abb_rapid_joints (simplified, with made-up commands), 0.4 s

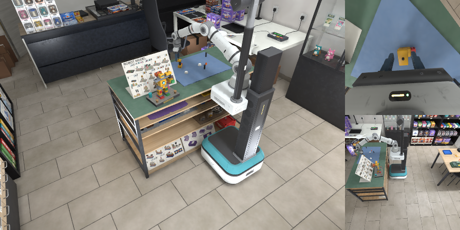R joints -13 55 64 0 62 -29, 734 156 104, 0 0 -100, 67 -74 0, 48. Torso joints 500. Base. Camera -994 1189 1120, 66 -36 -65, -51 -86 -4
MoveAbsJ [-13.0,54.7,63.6,0.1,61.8,-29.3], v10, fine, tool0;
g_MoveTo 48.1;
Set_torso [499.8];
Set_base [0.0,0.0,0.0];

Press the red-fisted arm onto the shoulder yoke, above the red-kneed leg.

MoveAbsJ [-13.0,55.9,64.1,0.1,60.0,-29.3], v50, fine, tool0;
Set_base [0.2,0.0,0.0];
